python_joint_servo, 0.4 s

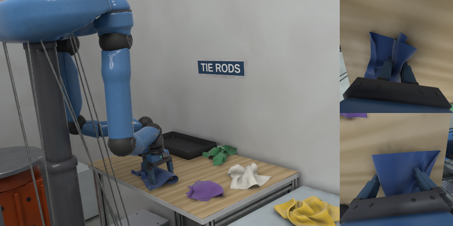R joints -35 -14 102 -4 -83 -54, 320 -65 879, 11 0 -99, -99 2 -11, 91. L joints -28 -8 97 0 -89 -63, 349 72 879, 0 1 -100, 100 -2 0, 27. Torso joints 845. Base. Camera -632 -1452 1544, 58 78 -22, 79 -61 -9
right.servo_j([-0.610, -0.246, 1.784, -0.064, -1.452, -0.934])
right.gripper.move(0.091)
left.servo_j([-0.495, -0.134, 1.688, -0.008, -1.556, -1.099])
left.gripper.move(0.027)
torso.move(0.845)
base.move(0.000, 0.000, 0.000)

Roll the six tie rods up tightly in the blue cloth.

right.servo_j([-0.620, -0.252, 1.783, -0.067, -1.443, -0.923])
right.gripper.move(0.092)
left.servo_j([-0.493, -0.132, 1.682, -0.006, -1.554, -1.097])
left.gripper.move(0.021)
